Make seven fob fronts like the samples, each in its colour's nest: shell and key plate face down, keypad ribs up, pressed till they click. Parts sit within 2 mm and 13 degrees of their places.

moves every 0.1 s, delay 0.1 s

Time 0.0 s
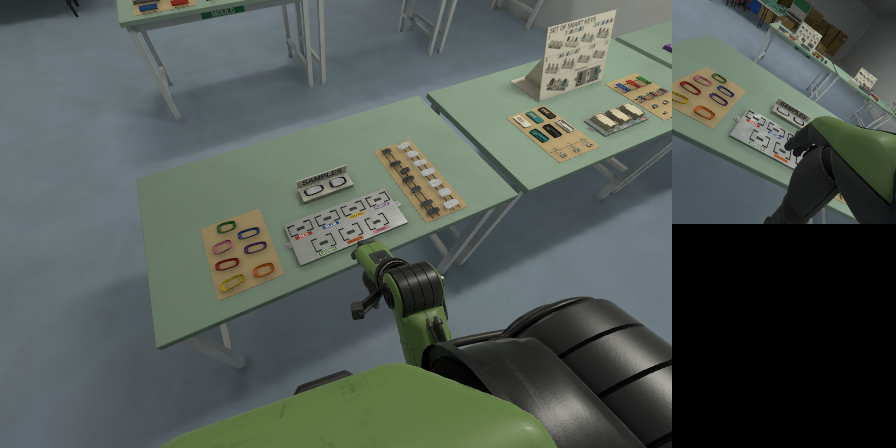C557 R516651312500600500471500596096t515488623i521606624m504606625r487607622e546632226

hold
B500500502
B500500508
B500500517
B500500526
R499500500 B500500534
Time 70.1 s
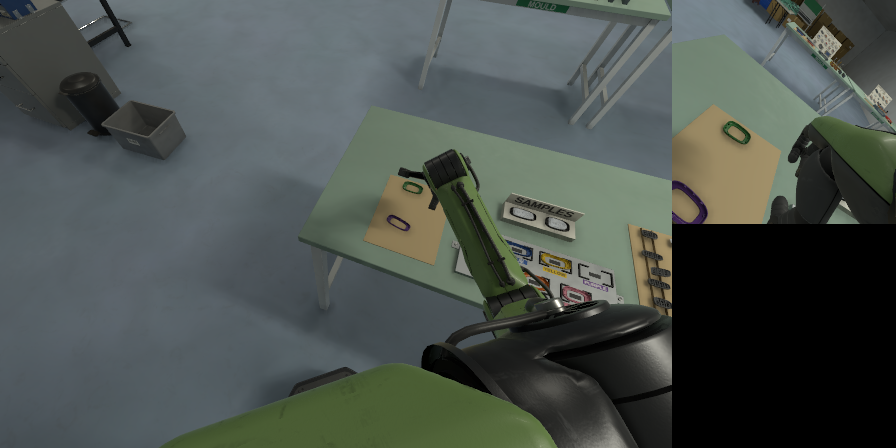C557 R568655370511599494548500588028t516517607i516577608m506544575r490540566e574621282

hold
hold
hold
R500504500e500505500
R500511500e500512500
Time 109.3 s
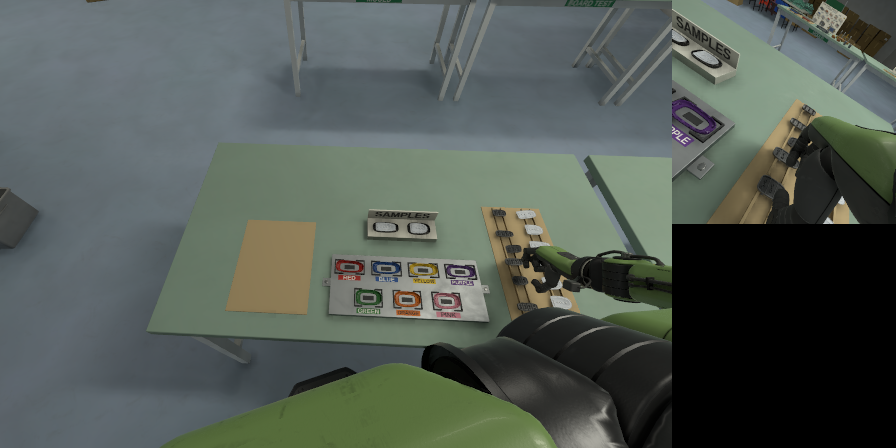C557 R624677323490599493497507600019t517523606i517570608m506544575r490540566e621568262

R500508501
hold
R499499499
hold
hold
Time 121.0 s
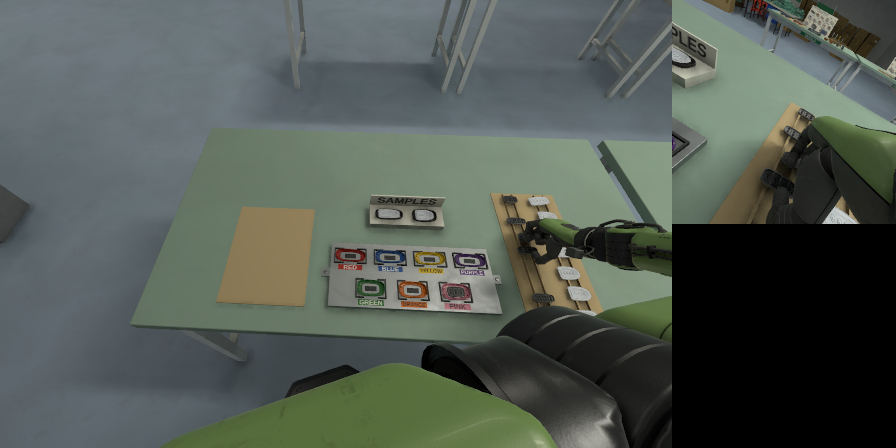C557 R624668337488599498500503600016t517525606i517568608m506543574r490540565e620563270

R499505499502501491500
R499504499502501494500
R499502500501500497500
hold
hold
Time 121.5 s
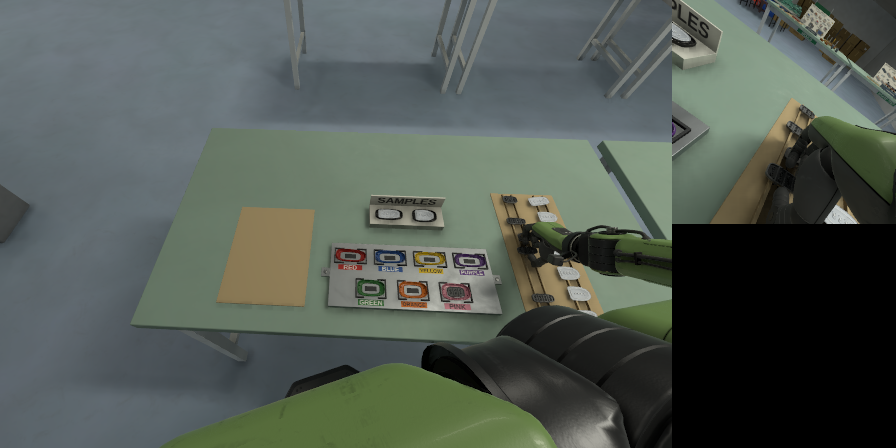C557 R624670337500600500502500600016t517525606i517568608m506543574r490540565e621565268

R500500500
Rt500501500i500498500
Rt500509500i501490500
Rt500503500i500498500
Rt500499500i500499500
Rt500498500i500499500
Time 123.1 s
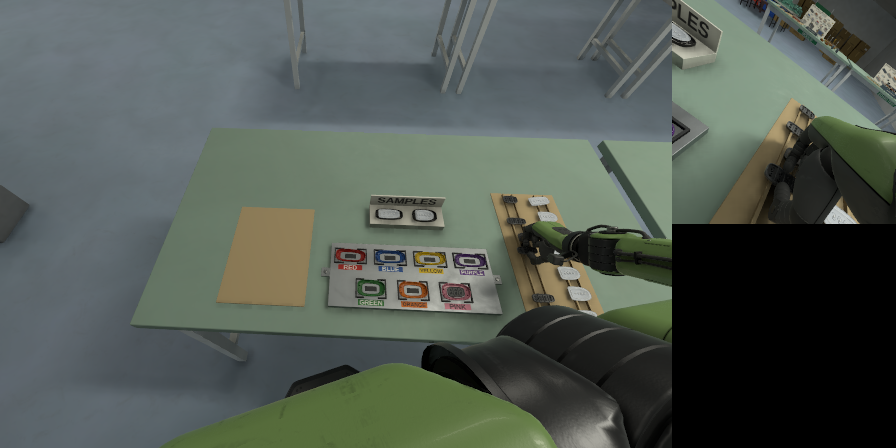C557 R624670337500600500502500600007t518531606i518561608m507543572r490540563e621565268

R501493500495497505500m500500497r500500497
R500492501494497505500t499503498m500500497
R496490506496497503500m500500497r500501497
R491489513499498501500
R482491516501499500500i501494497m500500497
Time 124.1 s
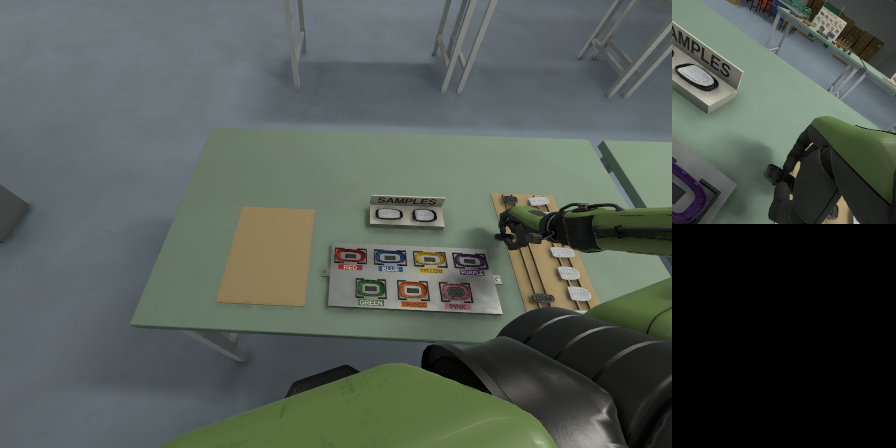C557 R606664344495600496498504600007t518531607i518561609m507544565r490542558e618557279

R463500486502503499500
R465499483
R469500480501503500500
R475500479500503499500
R484503480499503499500
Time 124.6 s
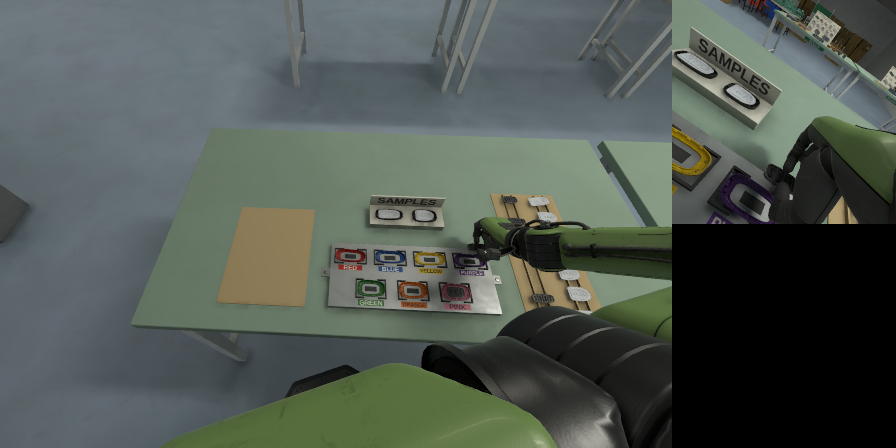C557 R588664335497600499504501600007t518531607i518561609m507544565r490542558e620560275

R492506483499503500500
R497505489
R499502496
hold
hold
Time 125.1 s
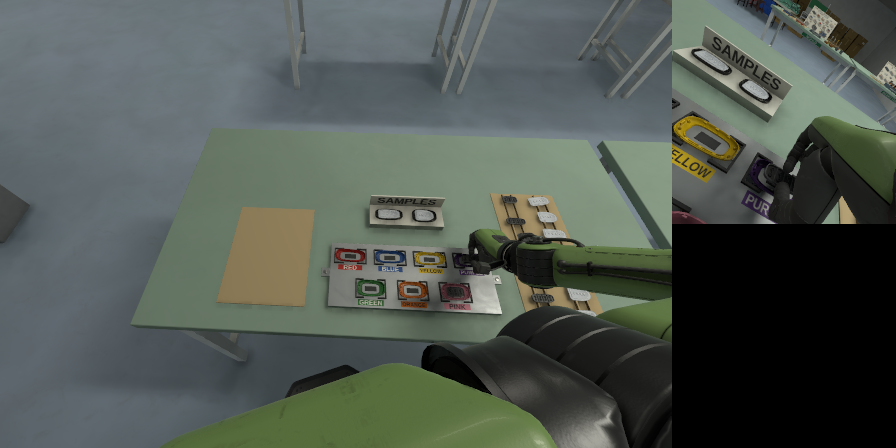C557 R585666330497600499507501600007t518531607i518561609m507544565r490542558e621564269

R500500500
hold
R500501500
R500503500501499501500
R500504500501499502500
R500503500501499502500
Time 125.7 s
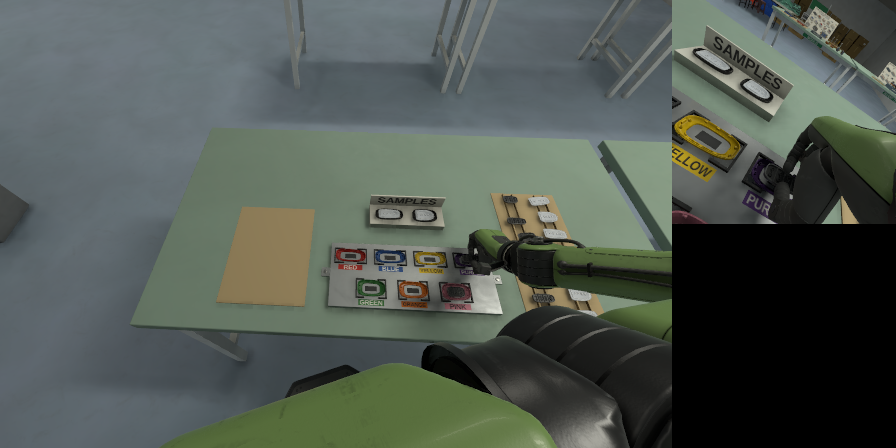C557 R585667329496600499506501600007t518531607i518561609m507544565r490542558e621565268

R500502500501499502500
R500501500501500501500
hold
hold
hold
R500499500500501500500
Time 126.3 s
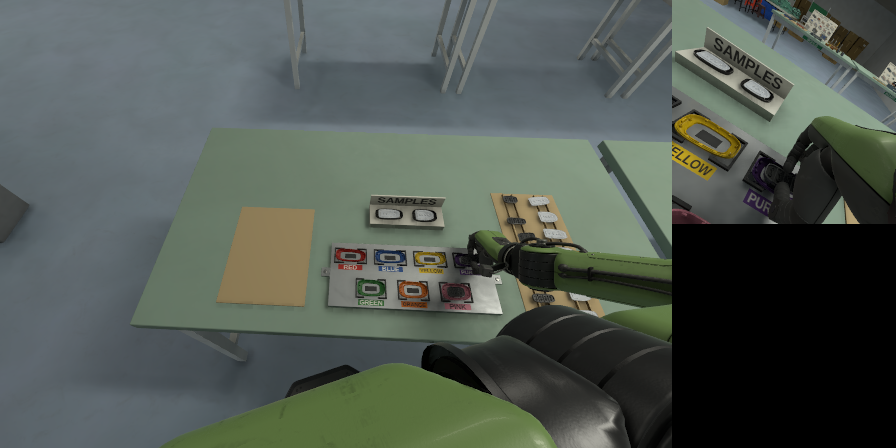C557 R585668330494600500505500600007t518531607i518561609m507544565r490542558e621567265

hold
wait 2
Rt499501499i500497498
Rt500501500i500499500
Rt500498500i500502500
Rt500496501i500503500
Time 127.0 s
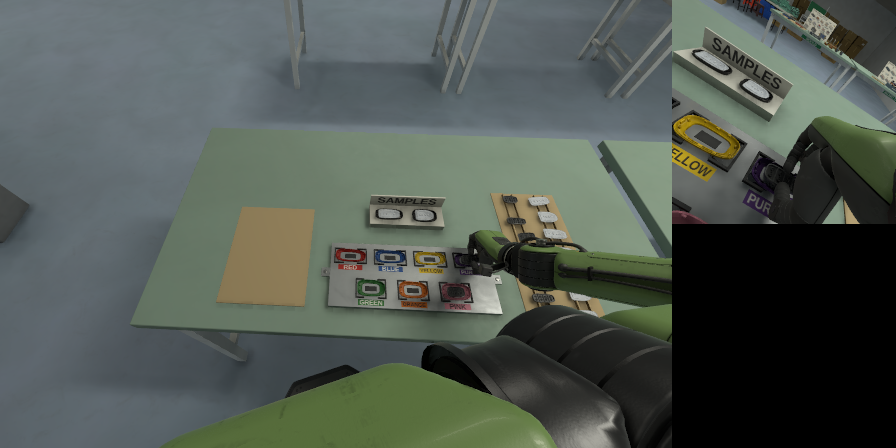C557 R585667330494600500506500600007t518531607i518561609m507544565r490542558e621567266

Rt500495500i500505500
Ri499506500m500499503r500499503
Rt500499499i500504499m500499506r500499505
Ri500502499m500500506r500499506
R499496500499501498500i500500499m500500505r500499505
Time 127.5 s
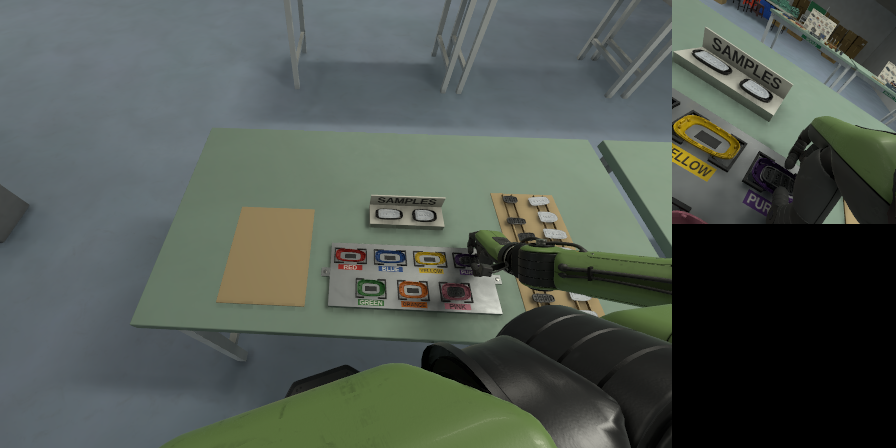C557 R585667330494600500506500600015t518526607i517567609m507543568r490541560e621567266

R499490500498503495500m500500504
R499489500498503494500r500500502
Rr500500501
hold
hold
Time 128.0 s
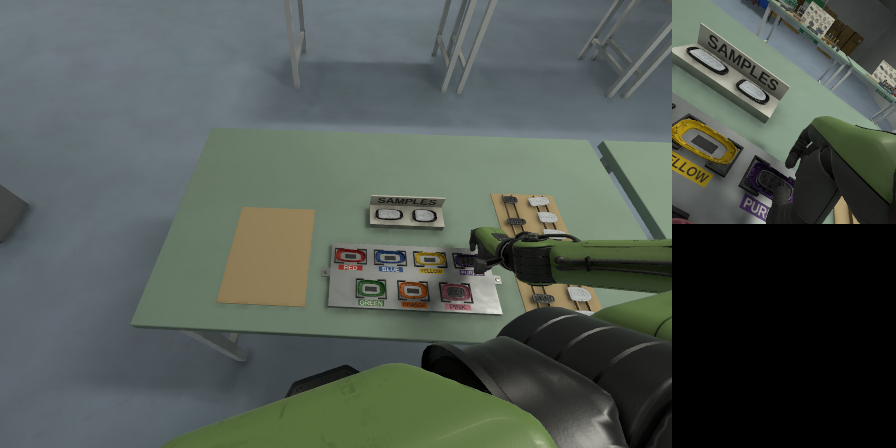C557 R585664329501600498510502600014t518526606i517568608m507543574r490540566e620561272

R507500507t499495500i499505500
R515501516501499500500
R524502522501498500500
R531501524501498500500
R537501523501498500500
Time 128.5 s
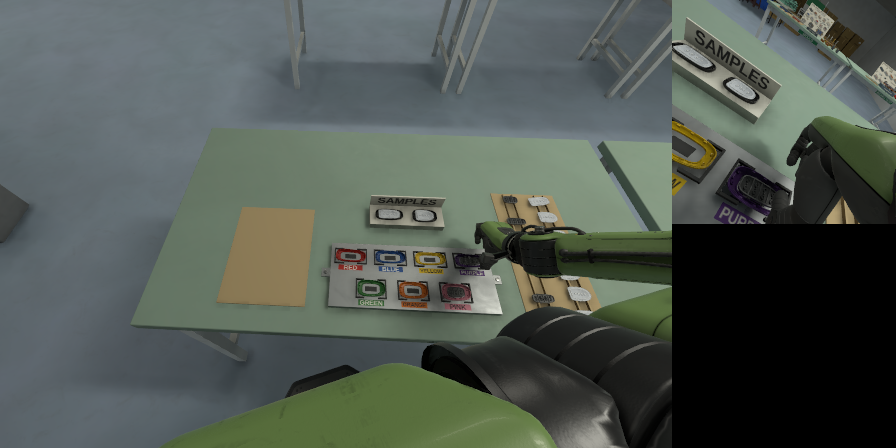C557 R591665335500600499508501600021t517522606i517572608m507543574r490540566e620559275

R540500520501498501500
R542500515
R544499510500499501500
R546500503499499501500
R547500497498499501500
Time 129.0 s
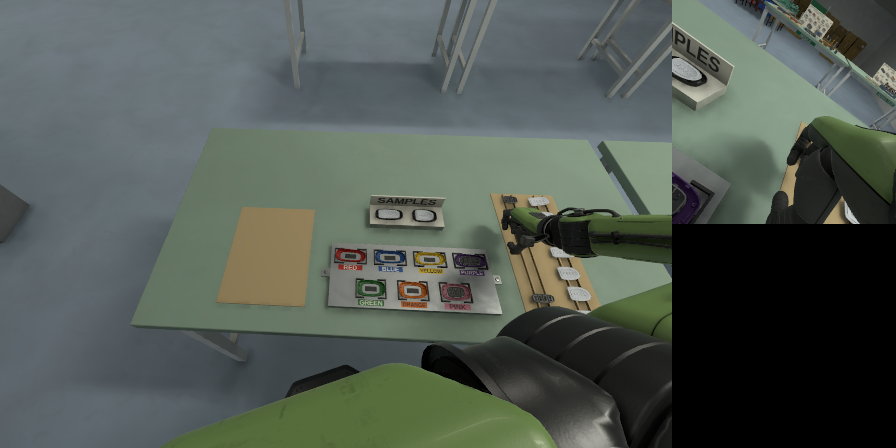C557 R613665344499600499505501600022t517521606i517573608m507543574r490540566e619558277

R547499491
R547497487499500501500
R542496486499500501500
R535496486498500500500
R526496489
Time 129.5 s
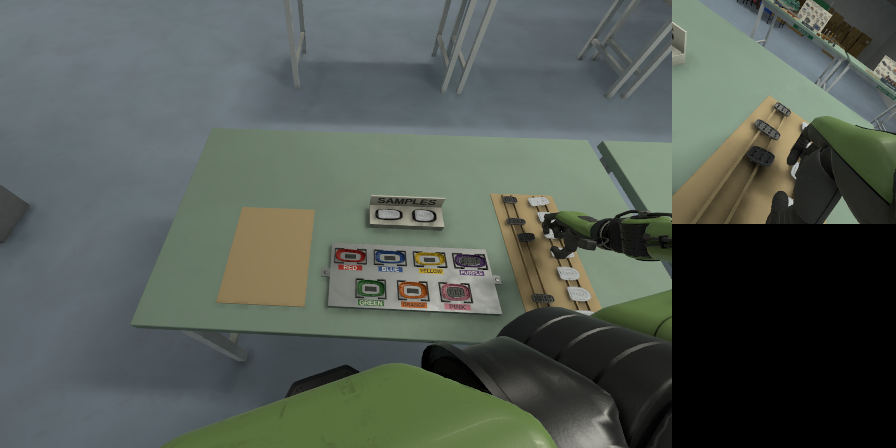C557 R637664339496600497504503600022t517521606i517573608m507543574r490540566e620561273

R519496492
R510498495500500500500
hold
hold
hold
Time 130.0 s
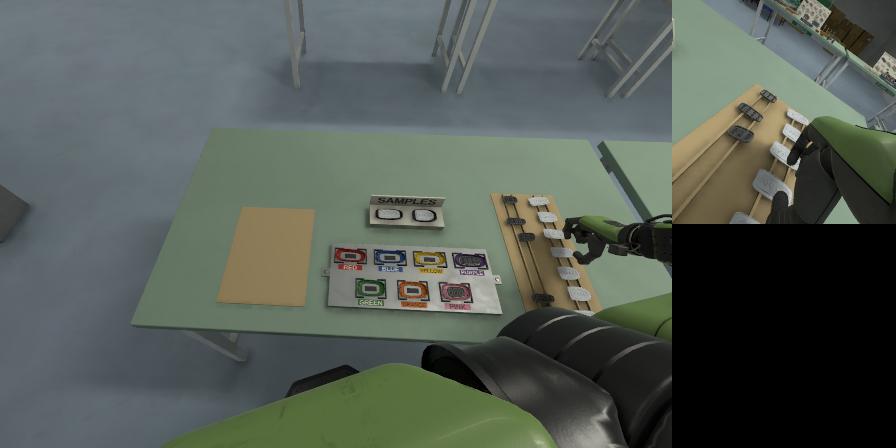C557 R646662335496600496504504600022t517521606i517573608m507543574r490540566e620562271

hold
hold
R500504500e500504500
R500509500e500509500
R500511500e500511500
R500507500e500507500
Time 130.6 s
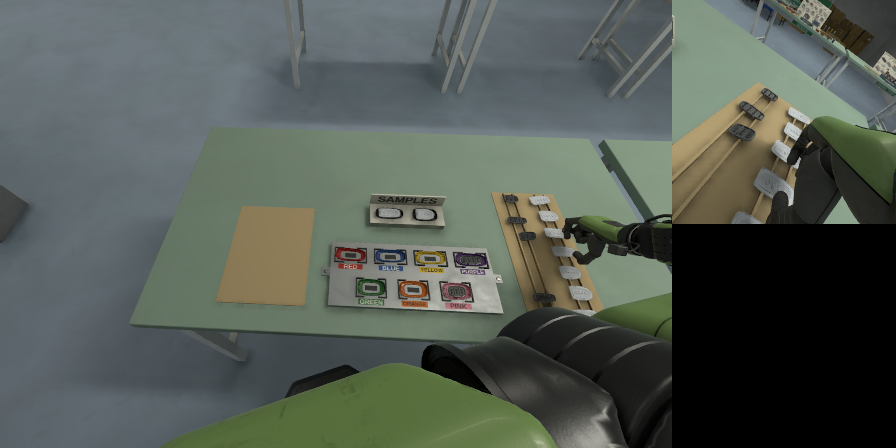C557 R646662335496600496504504600022t517521606i517573608m507543574r490540566e620562271

hold
hold
R499501500501500500500
R499504500502500499500
R499506500502501496500
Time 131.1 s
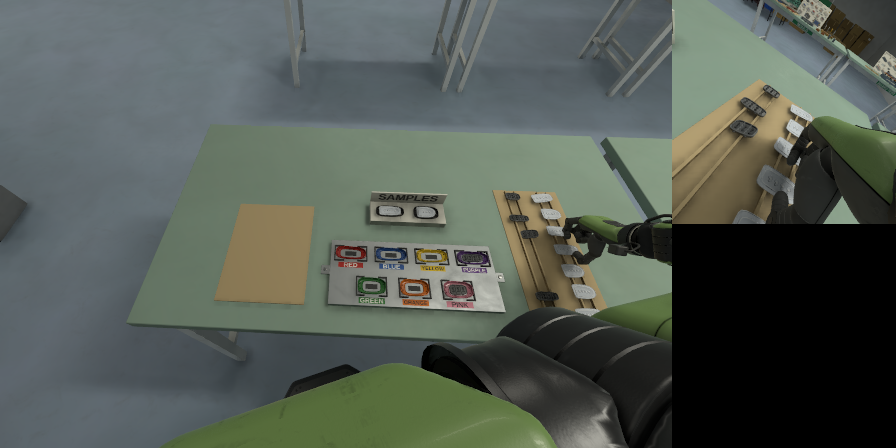C557 R646662335496600496503504600022t517521606i517573608m507543574r490540566e620562271

R499507500502501494500
R499507500501501493500
R499506500501501493500
R499505500500500494500
R499504500501500496500
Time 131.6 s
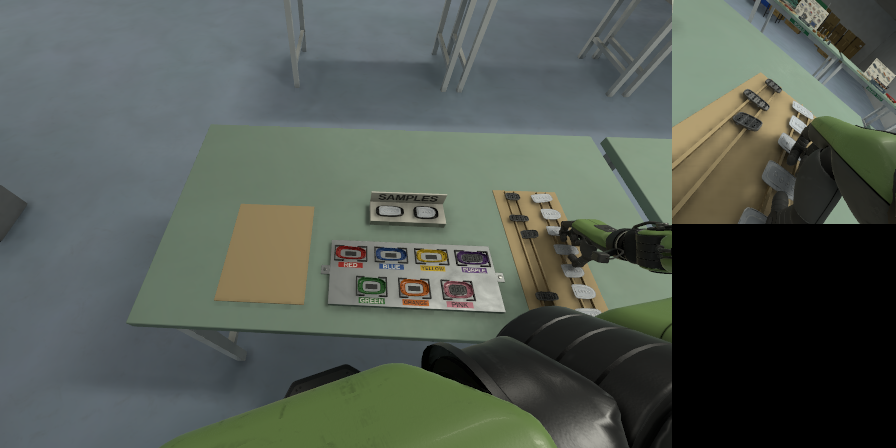C557 R646666335506600499505501600022t517521606i517573608m507543574r490540566e621564269

hold
hold
hold
Rt501508500i501492500
Rt500504500i500498500
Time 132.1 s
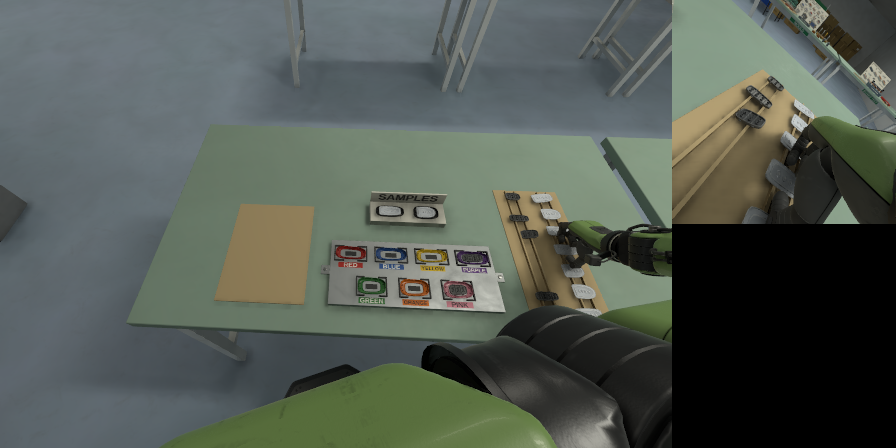C557 R646667335510600500505500600022t517521606i517572608m507543574r490540566e621565268

Rt500504499i500497499m500500498r500500498
Rt500503499i500498499m500500497r500500497
Rm500500497
Rm500500497r500500497
Rt500502499i500497499m500500497r500500497
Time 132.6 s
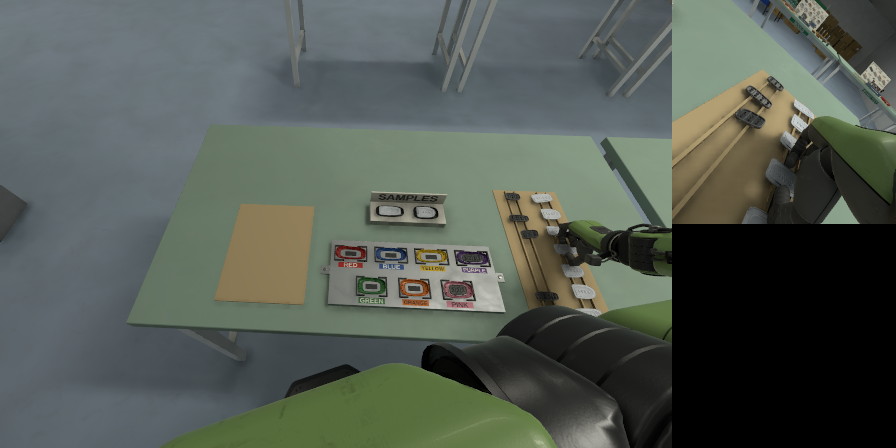C557 R646667336510600500505500600013t517528606i517567607m507543571r490540563e621565268

Rm500500497
R501497500498499501500t500503499m500500497r500500497
R501491500495498505500i501496499m500500497r500501498
R498487505495497506500m500500497r500501498
R494487514498498503500m500501498
